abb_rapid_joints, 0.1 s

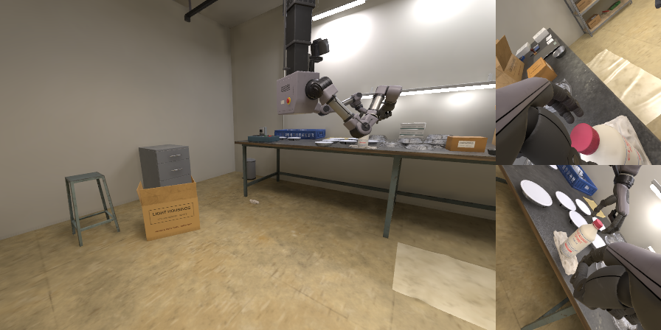R joints 30 24 116 58 -106 -31, 528 -270 1014, 14 0 -99, 50 87 7, 0, tips 33 78 94, 26 110 121, 5 40 64, -11 38 58, -27 36 54. L joints 66 -16 48 20 -89 -44, 700 19 1008, 0 0 -100, -48 88 0, 63, tips 15 -8 124, 24 -86 126, 5 -86 126, -11 -40 66, -27 -37 60. Torso joints 417. Base. Camera -796 -1269 1037, 31 93 -21, 95 -32 -2
T_ROB_R: MoveAbsJ [30.4,23.9,116.2,58.4,-105.8,-31.3], vmax, fine, tool0;
T_ROB_R: g_MoveTo 0.0;
T_ROB_R: Set_thumb [32.8,78.1,94.2];
T_ROB_R: Set_index [26.4,109.7,121.1];
T_ROB_R: Set_middle [5.0,40.0,63.9];
T_ROB_R: Set_ring [-11.2,37.6,58.4];
T_ROB_R: Set_little [-26.9,36.4,54.3];
T_ROB_L: MoveAbsJ [65.7,-15.9,47.9,20.3,-88.6,-44.1], vmax, fine, tool0;
T_ROB_L: g_MoveTo 62.9;
T_ROB_L: Set_thumb [14.6,-7.9,124.2];
T_ROB_L: Set_index [24.0,-85.7,125.5];
T_ROB_L: Set_middle [5.0,-85.8,125.7];
T_ROB_L: Set_ring [-11.3,-40.3,65.6];
T_ROB_L: Set_little [-27.0,-37.4,59.5];
Set_torso [416.5];
Set_base [0.0,0.0,0.0];

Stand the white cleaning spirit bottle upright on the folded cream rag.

T_ROB_R: Set_thumb [32.7,78.4,94.1];
T_ROB_R: Set_index [26.1,109.2,121.1];
T_ROB_R: Set_middle [5.0,39.6,64.1];
T_ROB_R: Set_ring [-10.9,37.3,58.9];
T_ROB_R: Set_little [-27.2,36.3,55.1];
T_ROB_L: MoveAbsJ [66.7,-15.8,50.2,20.5,-91.7,-42.8], vmax, fine, tool0;
T_ROB_L: g_MoveTo 63.2;
T_ROB_L: Set_thumb [14.7,-8.5,124.3];
T_ROB_L: Set_index [24.2,-85.8,125.5];
T_ROB_L: Set_middle [5.0,-85.5,125.8];
T_ROB_L: Set_ring [-11.5,-40.3,65.8];
T_ROB_L: Set_little [-27.3,-37.5,59.3];
Set_base [0.0,-0.2,0.0];
